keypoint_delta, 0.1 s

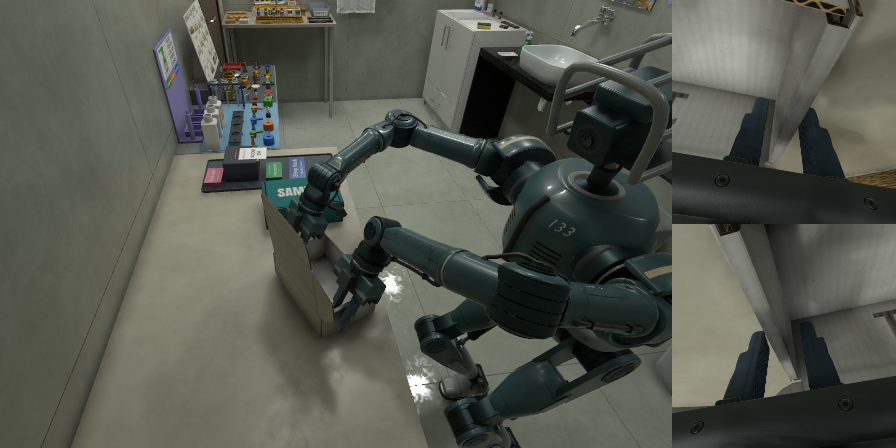R -95 662 676, -38 89 -24, 55 0 -84, 29. L 24 670 493, -38 88 -27, 54 -2 -84, 28. Base. Camera 1525, 1 65 76, 100 -2 0

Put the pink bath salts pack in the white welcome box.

R508459506483502541518500469 L505459493498502506502500498 B500500500
